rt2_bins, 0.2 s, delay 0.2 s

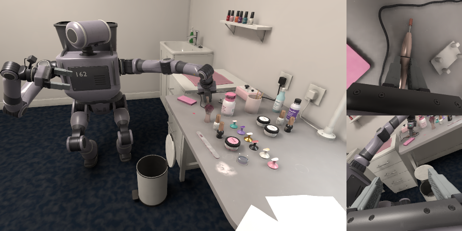R 410 -57 905, -9 96 -27, 96 1 -27, 94. L 447 647 764, -34 31 -89, 35 92 19, 19. Camera 1355 181 1229, -83 24 -50, 26 97 4

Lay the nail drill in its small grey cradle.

0 128 128 128 128 128 128 0 130 130 140 129 128 108 255
